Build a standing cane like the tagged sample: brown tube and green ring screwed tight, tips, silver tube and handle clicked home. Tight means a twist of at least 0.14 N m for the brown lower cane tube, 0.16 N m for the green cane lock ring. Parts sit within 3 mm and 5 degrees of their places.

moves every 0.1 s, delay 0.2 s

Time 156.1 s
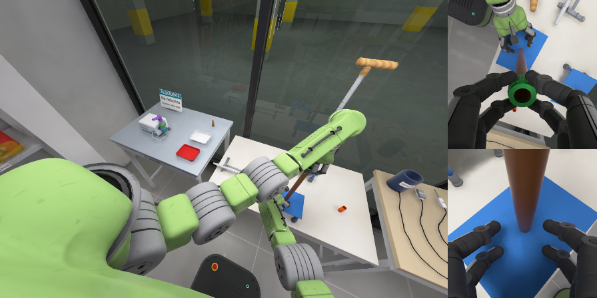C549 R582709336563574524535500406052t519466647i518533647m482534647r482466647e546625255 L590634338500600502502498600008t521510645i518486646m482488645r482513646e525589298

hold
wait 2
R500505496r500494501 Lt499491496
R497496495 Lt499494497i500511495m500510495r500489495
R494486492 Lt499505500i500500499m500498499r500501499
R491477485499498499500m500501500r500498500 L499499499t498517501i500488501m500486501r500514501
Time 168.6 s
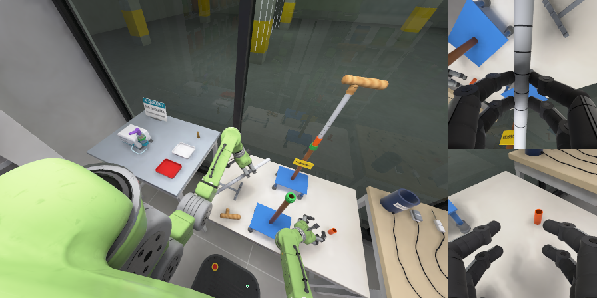C549 R611704297580550532537500407052t519466647i518533647m482534647r482466647e548629215 L532658353543590493459526587012t518513646i518485646m482485646r482513646e473624291

L521447487479477489500
L520448486477477489500
L520449484475478490500
L520449482471478490500
L520451479467478491500
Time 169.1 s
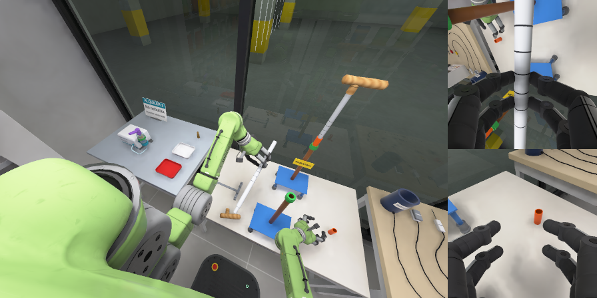C549 R611704297580550532537500407052t519466647i518533647m482534647r482466647e548629215 L544631346563576486438561550012t518513646i518485646m482485646r482513646e474613291

L520453476462478491500e499491497
L519457472456479492500e499501496
L517463468451481493500e497506491
Re500499500 L515471465448484494500e495512487
L512480462447487496500e493515479
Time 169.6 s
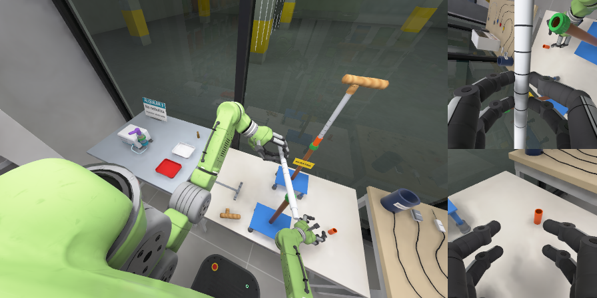C549 R611703297580550532537500407052t519466647i518533647m482534647r482466647e547628215 L556604333583547470445577468012t518513646i518485646m482485646r482513646e473609289

L508491462448491498500
L504497463451494499500
L503501468457496499500
L502502474466497499500
L501502482476499499500
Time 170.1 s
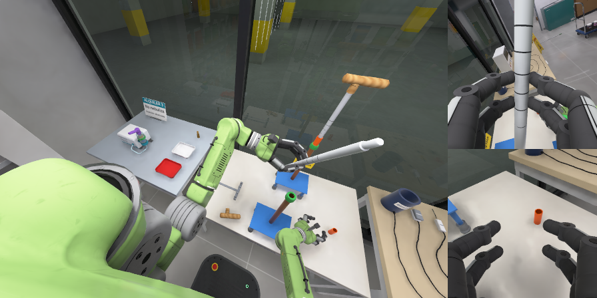C549 R611703297580550532537500407052t519466647i518533647m482534647r482466647e548628215 L560598314590512459457522412012t518513646i518485646m482485646r482513646e468615276

L500501487484500499500
L500500493492500500500
Le499508498
hold
hold
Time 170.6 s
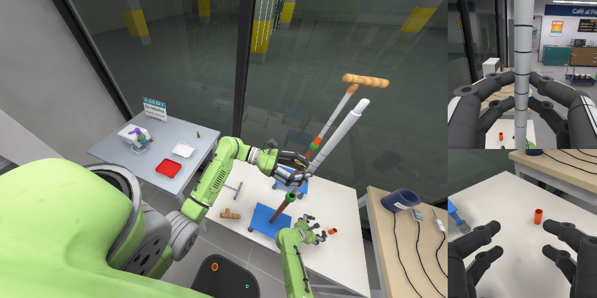C549 R611703297580550532537500407052t519466647i518533647m482534647r482466647e548628215 L561598309591500459459499409012t518513646i518485646m482485646r482513646e465617271

L499500499
L499502499500500499500
L498504499
L498505498
L498505498
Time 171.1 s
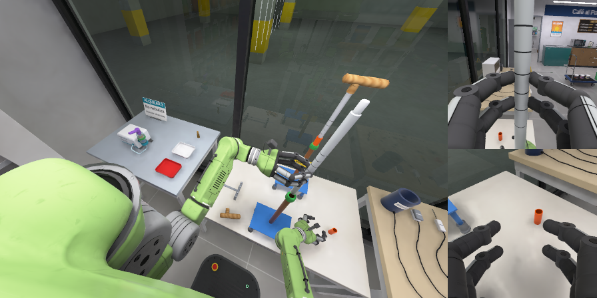C549 R611703297580550532537500407052t519466647i518533647m482534647r482466647e548628215 L561599309591500458458499409012t518513646i518485646m482485646r482513646e465618271

L499505498500500499500
L499506499
L500506499
L501505498
L501504497m500534480r500467481
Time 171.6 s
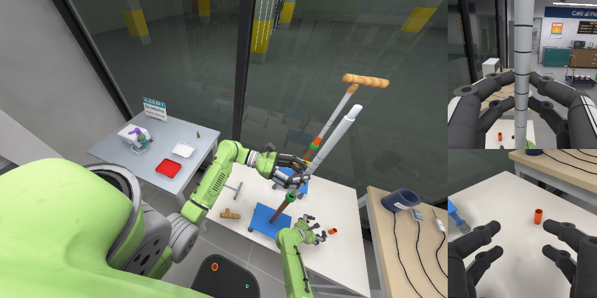C549 R611703297580550532537500407052t519466647i518533647m482534647r482466647e548628215 L561602309591499459459499409012t518513646i518485646m482485646r482513646e465619270

L501505497
L501505498
L499505499
L498504499
L498504499
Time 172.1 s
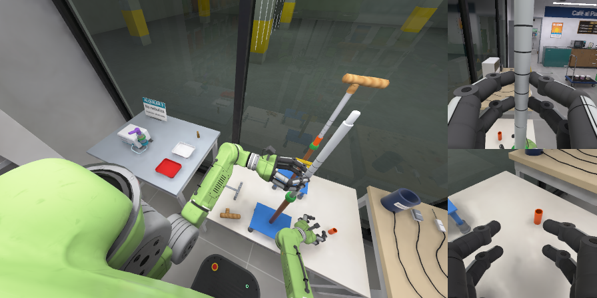C549 R611703297580550532537500407052t519466647i518533647m482534647r482466647e548628215 L561605308591499459459499409012t518513646i518485646m482485646r482513646e465620269

L499503499
hold
hold
hold
Re501495504 L499507499t500473485i500539476m500538476r500463477e499495498
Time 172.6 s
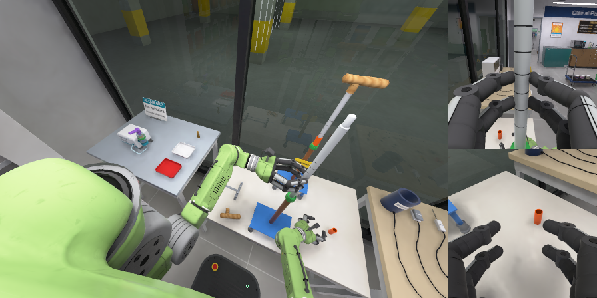C549 R611703297580550532537500407052t519466647i518533647m482534647r482466647e548628215 L561607308591499459459499409012t518513646i518485646m482485646r482513646e465620269

L499515499t500470482i500543471m500542472r500459472e499497498
L499520499t500469481i500544470m500542470r500458471
L500520499
L500519499
L499519498
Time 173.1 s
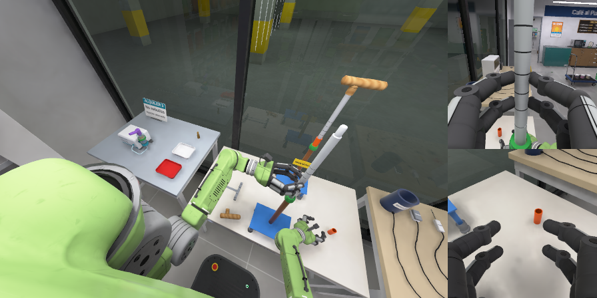C549 R611705297580550532537500407052t519466647i518533647m482534647r482466647e548628216 L561617308591499458458499409011t518513646i518485646m482486646r482513646e464622269

L499517499
L499515499
L499512499
L499511499
L499512499
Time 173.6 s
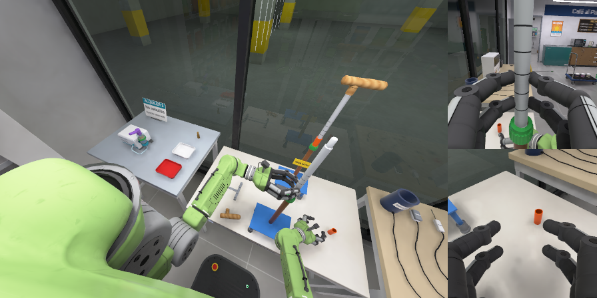C549 R611705297580550532537500407052t519466647i518533647m482534647r482466647e548628216 L561624309591498459459500409011t518513646i518485646m482486645r482513646e464624269

L499515498
L500515499m500542472r500457470
hold
hold
hold
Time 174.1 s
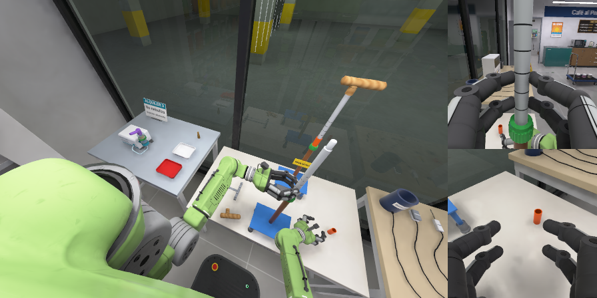C549 R612705298581550532537500407052t519466647i518533647m482534647r482466647e548628217 L562624309591497459459501409011t519513646i518485646m482486645r482513646e465625270

R509506501t500501500i500498500m500498500r500502500 L500507499500500501500t500483492i500525488m500524489r500476488
R519512500t500505499i500493499m500493499r500507499 L500501499500500500500t499500500i500501500m500501500r500499500
R530518500t500502500i500498500m500498500r500502500 L500500500t500501500i500499500m500499500r500501500
R536522499500501500500t500503499i500496499m500496499r500504499 Lt500501500i500499500m500499500r500501500
R540525498t500500501i500502500m500501500r500499500 Lt500501499i500499499m500499499r500501499
R541526497i500501500 L499500499t500502499i500498499m500498499r500501499
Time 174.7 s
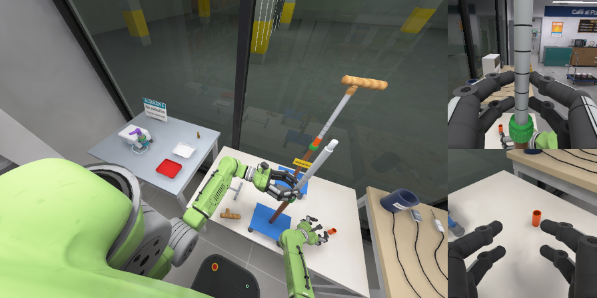C549 R620710297581550532536500407045t519469646i518530646m482530646r482470646e550632221 L561624308591497459459501409016t518515647i518483647m482484646r482516647e464624268

R539524497m500501501 Lt500509500i500492500m500491500r500509500
R534521498500501500500 L497499500t500516500i500487500m500486501r500517500
R525516498t500500499 L488499504t500517500i500484500m500483501r500518500
R517511498 L477500509501500500500t500511500i500488500m500488501r500512500
R508505498 L468502512503500500500
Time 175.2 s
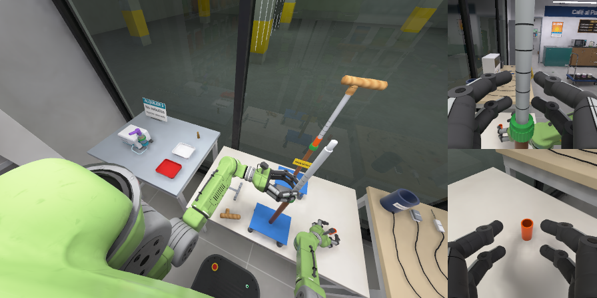C549 R639722297581550530535500406046t519469647i518530646m482531647r482469646e558638232 L560624309591497459459501409037t518527646i518475646m482474646r482527646e463624268

R502501499 L464508513508502500500
L469522510521504501500
L477536507534506503500
L482546505543508504500
L482551503547510504500
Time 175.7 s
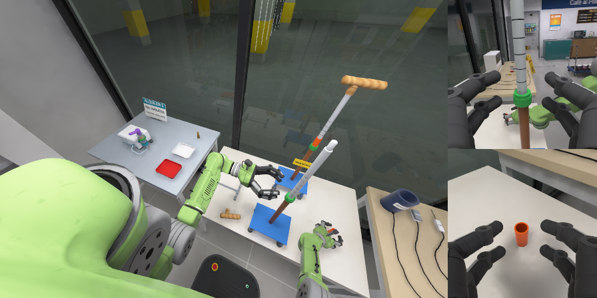C549 R643725296581550530535500406046t519469646i518530646m482531647r482469646e560639233 L546631315590507457456519412053t518535646i518465646m482465647r482535646e462625270

L481553502549514504500
L481553501548517505500
L482553502546521505500
L482553502544524506500
L482553503541527507500
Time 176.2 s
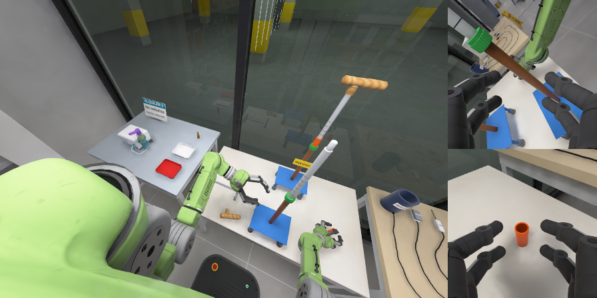C549 R643725296581550530535500406046t519469646i518530646m482531647r482469646e559639233 L535662317576552461436572473054t518535646i518465646m482465647r482535646e462631268

L482553502539530508500
L483553502537533510500
L483553502535535511500
L483554501531537512500
L482554501528539513500
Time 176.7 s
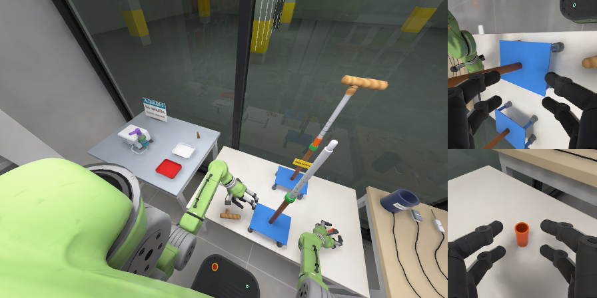C549 R643725296581550530535500406046t519469646i518530646m482531647r482469646e559639233 L525691319547584474436553556054t518535646i518465646m482465647r482535646e462638265

L483553502524541515500
L484552502521541516500
L486545501517536515500
L488538500514530512500
L491526500510521509500
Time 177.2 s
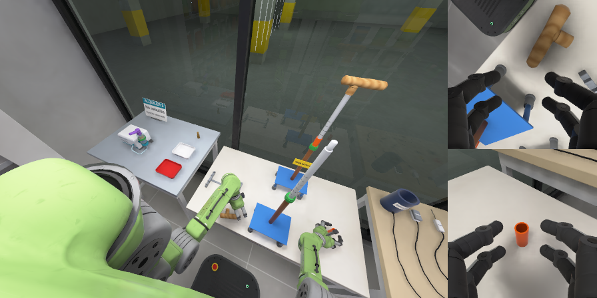C549 R643725296581550530535500406046t519469646i518530646m482531647r482469646e559639233 L517716320514598489481513597054t518535646i518465646m482465647r482535646e463643265

L494517499507513506500
L497508499503506503500
L498503499501502501500
hold
hold
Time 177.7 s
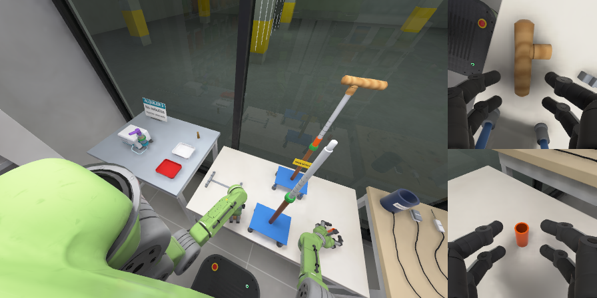C549 R643725296581550530535500406046t519469646i518530646m482531647r482469646e559639233 L513726321500600500508500600054t518535646i518465646m482465647r482535646e464645265

L500508499t500497500i500503500m500503500r500497500
L500517499t500495500i500505500m500505500r500495500
L499522499m500505500
L499523500t500496499i500506499m500507498r500494499
L499520500t500486496i500521494m500521494r500479494
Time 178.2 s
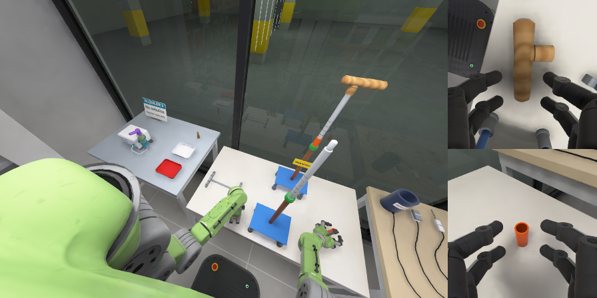C549 R643725296581550530535500406046t519469646i518530646m482531647r482469646e559639233 L513732321500600500508500600046t518531646i518469646m482469647r482531646e465645266

L500515499t500495500i500507499m500507499r500493499
L499508499t500503501i500496501m500496501r500504501
Li500489503m500489503r500511503
Lm500491502r500509502
Li500497501m500496501r500503501
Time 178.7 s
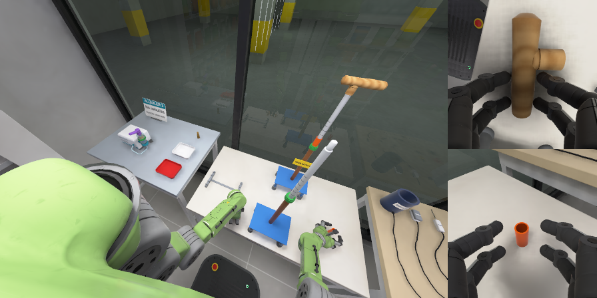C549 R643725296581550530535500406046t519469646i518530646m482531647r482469646e559639233 L513739321500600500508500600039t518528646i518473646m482474646r482527646e466645268

R500500500t500502500i500498500m500497499r500502500 Lt500498500i500503500m500503500r500497500
R506503503t500504500i500496500m500495499r500504500 Lt500496500i500505500m500505500r500495500
R514507505m500496500 Lt500496500i500505500m500505500r500495500
R519510507i500496500m500496500r500504500 Lt500496500i500505500m500505500r500495500
R519512507t500513497i500481495m500481495r500519495 Lt500496500i500505500m500505500r500495500
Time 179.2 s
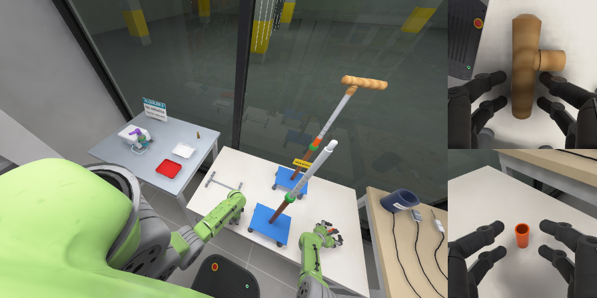C549 R646726298581550530535500406040t519472646i518528646m482527646r482472646e562640236 L513739321500600500508500600036t518526646i518474647m482474647r482526647e466645268

R517510506t500503499i500495499m500495499r500504499 Lt500496500i500505500m500505500r500495500
R512507504t500514496i500481494m500482494r500519494 Lt500496500i500505500m500505500r500495500
R506503502t500494502i500509503m500510503r500491503 Lt500501500i500502500m500505500r500495500
Ri500510503 Lt500495498i500509497m500509497r500491497
Lt500482493i500527488m500527488r500473488
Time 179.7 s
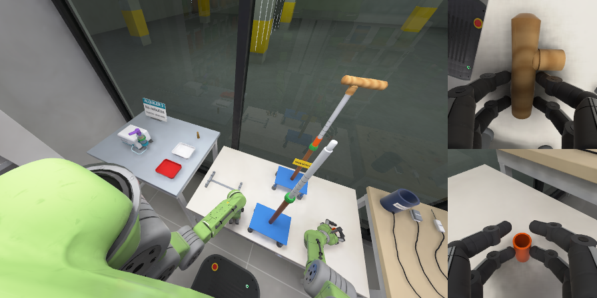C549 R653731300581550530535500406020t519480645i518516644m482516644r482483644e570640244 L513739321500600500508500600029t518523647i518479647m482479647r482521647e466645267

L499498499t500470486i500541477m500541476r500459476
Rm500502500 L500491500t500468483i500543473m500544472r500456472
L500483500m500543473
L500477500t500469484m500542474
L499475499
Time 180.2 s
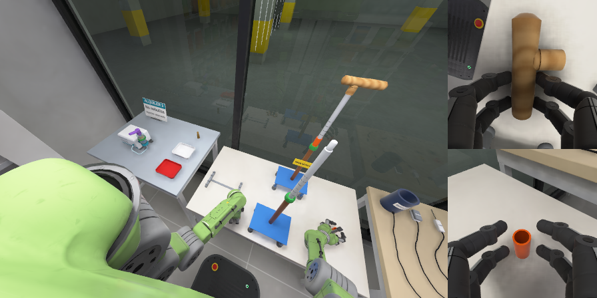C549 R653731300581550530535500406036t519474647i518526647m482526647r482474647e570640244 L513734321500600500508500600023t518521645i518481646m482481646r482519646e465645266

L499478499
L499484499
L500491500
hold
hold
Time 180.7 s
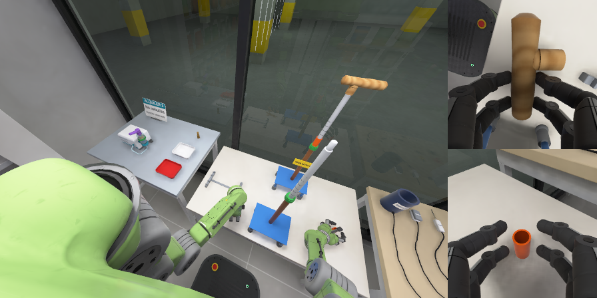C549 R653731301581550530535500406036t519474647i518526647m482526647r482474647e571640244 L513726321500600500508500600023t518520645i518481646m482481646r482519646e463645265

L499500499
hold
hold
L499500499
hold
hold
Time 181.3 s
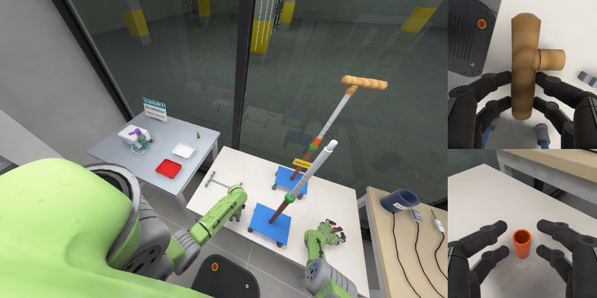C549 R653731300581550530535500406036t519474647i518526647m482526647r482474647e571640244 L513726321500600500508500600023t518521645i518481646m482481646r482519646e463644265

hold
R493496497t500495500i500505500m500505500r500495500
R487491494
R481489492
R481487493
R482488495500504500500
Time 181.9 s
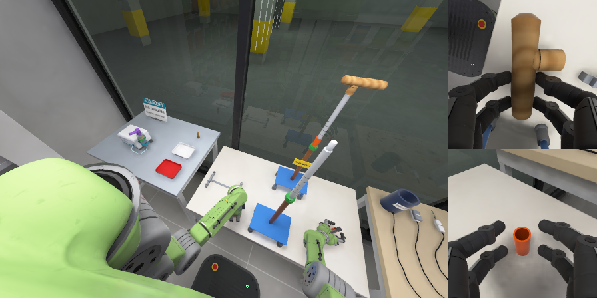C549 R649728299581550530535500406045t519470647i518530647m482530647r482470647e565640239 L513726320500600500508500600023t518521645i518481646m482481646r482519646e463644264

R484490497500507500500
R490494501500509500500
R495498502500508499500
R499498502500506499500
hold
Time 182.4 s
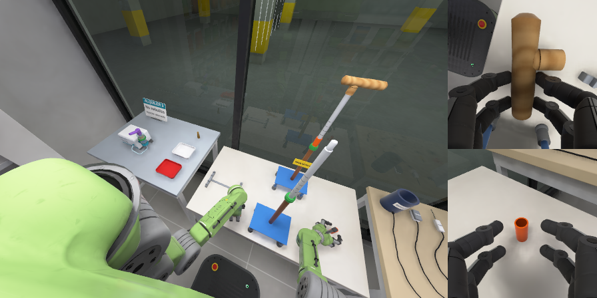C549 R643724298584550521525500403046t519469647i518531647m482531647r482469647e562638239 L513726321500600500508500600023t518521645i518481646m482481646r482519646e464645265

hold
hold
hold
R489494500500497500500 L501491502
R478488501500495500500 L504481505
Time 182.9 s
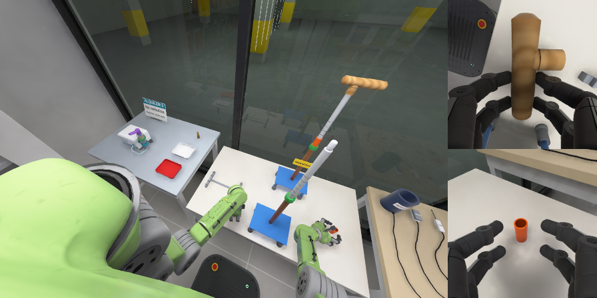C549 R643724298585550519522500403046t519469647i518531647m482531647r482469647e562638240 L513726321500600500508500600023t518520645i518481646m482481646r482519646e463645265

R468481500500493500500 L507469508
R465477501501492500500 L509461510
R469481500501492500500 L510456512
R478486501500494500500 L511456512
R489493501 L511459512
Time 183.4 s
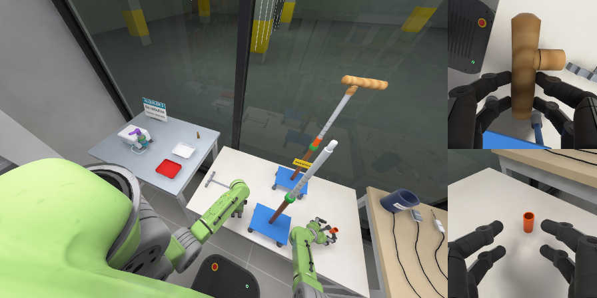C549 R630717298582550528532500405046t519469647i518531647m482531647r482469647e552635227 L516713324500600500507500600023t519520645i518481646m482481646r482519646e466642267

L510464511
L507473508
L504482504
L501491501
L499496499
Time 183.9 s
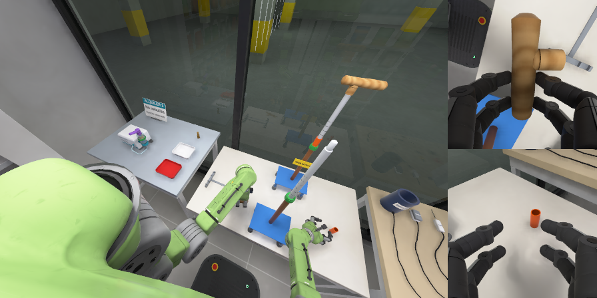C549 R625715299581551531536500407046t519469647i518531647m482531647r482469647e551634225 L521695329500600500507500600023t519520645i518481646m482481646r482519646e470638272

L499499499
hold
hold
hold
hold
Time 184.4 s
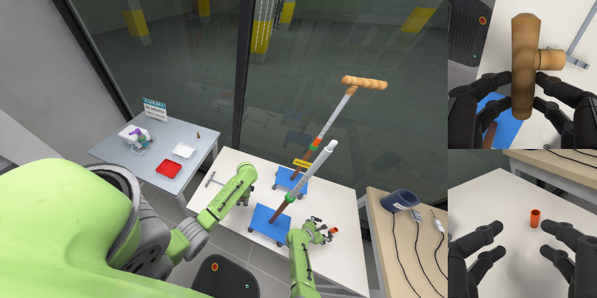C549 R626715299581550531536500407046t519469647i518531647m482531647r482469647e551634225 L521694330500600500508500600023t519520645i518481646m482481646r482519646e470638273

hold
hold
L500499500 B499498502
L500499500 B496492507
B492483514
B488473522
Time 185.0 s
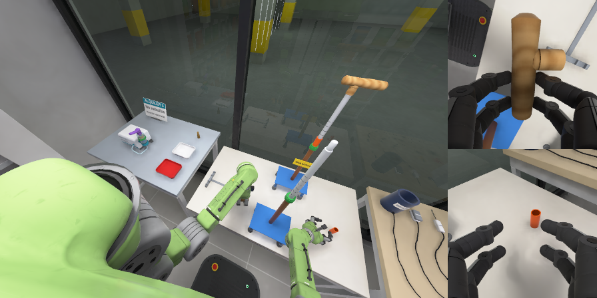C549 R626714298581550531536499407046t519469647i518531647m482531647r482469647e552634224 L522694330500600500508500600023t518521645i518481646m482481646r482519646e471638272

R502500496501500500500 B484464529
B480456535
R502500497 B478450541
B476443546
B474439550
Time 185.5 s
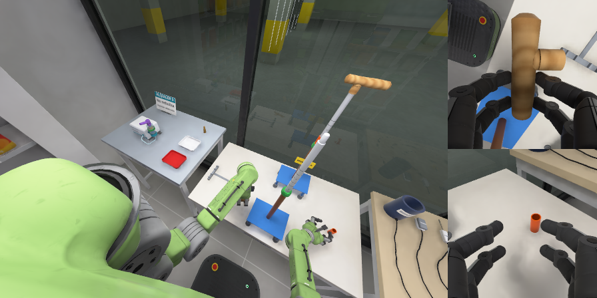C549 R626714298581550531536500407046t519469647i518531647m482531647r482469647e552634224 L522694330500600500508500600023t519520645i518481646m482481646r482519646e471638272

B472436553
B472434554
B472433555
B472434553
B473436552
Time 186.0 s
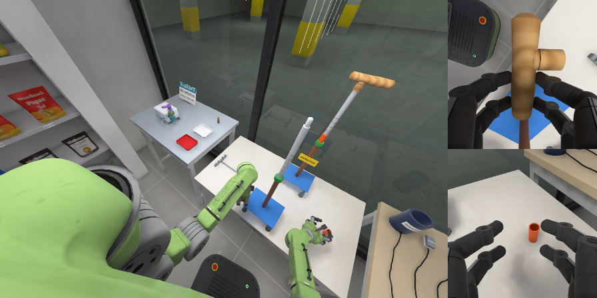C549 R626714299581550531536500407046t519469647i518531647m482531647r482469647e549634227 L522694330500600500508500600023t519520645i518481646m482481646r482519646e470638277

B474440549
B477445545
B479451540
B481458535
B484466528
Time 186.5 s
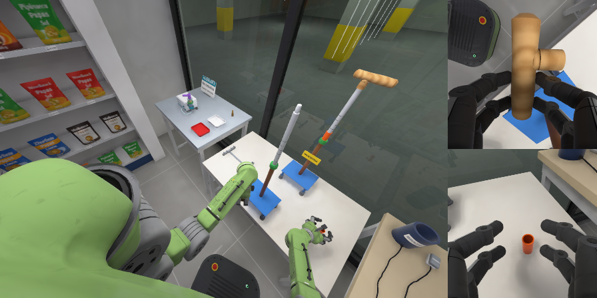C549 R625715299581550531536500407046t519469647i518531647m482531647r482469647e549634227 L521694331500600500508500600023t519520645i518481646m482481646r482519646e469638276

B489475521
B493484513
hold
hold
hold
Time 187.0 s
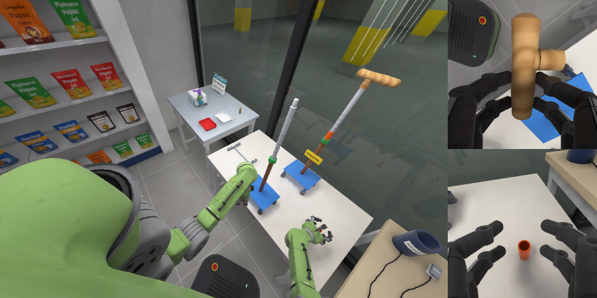C549 R625715300581550531536500407046t519469647i518531647m482531647r482469647e550634226 L521694331500600500508500600023t519520645i518481646m482481646r482519646e469638274

R496510498500501500500 B500499501
R494521494
R493525492500502500500
R495521494
R497512497
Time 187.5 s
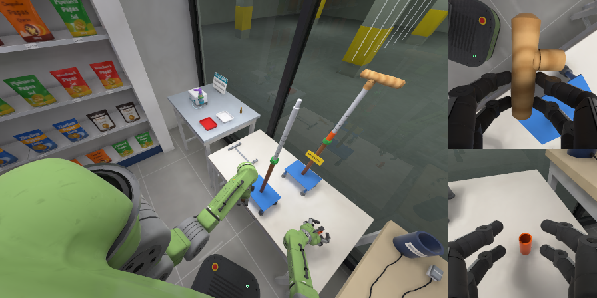C549 R624721297581550530534500406046t519469647i518531647m482531647r482469647e552637227 L521694330500600500508500600023t519520645i518481646m482481646r482519646e471638272

hold
R498499500
hold
hold
hold
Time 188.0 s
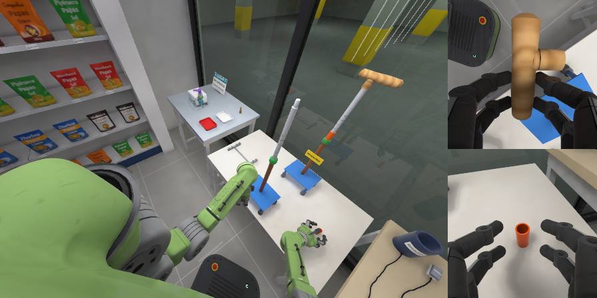C549 R623724297582550529534500406046t519469647i518531647m482531647r482469647e552638228 L522694330500600500508500600023t518520645i518481646m482481646r482519646e471638272

R500500498
hold
hold
hold
R506503502t500505500i500495500m500495500r500505500
R514508505t500509498i500487497m500488497r500513497
